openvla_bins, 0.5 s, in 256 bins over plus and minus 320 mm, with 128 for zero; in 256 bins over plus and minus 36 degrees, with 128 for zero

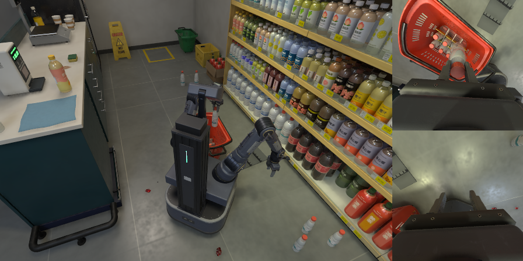R 535 297 1563, 0 75 66, 10 66 -75, 58. L 169 -178 1864, 0 75 66, 71 47 -53, 31. Base. Camera 1664, 0 -75 -66

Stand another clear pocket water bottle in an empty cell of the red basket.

151 158 98 128 156 153 134 128 128 128 128 128 128 52 128 128 128
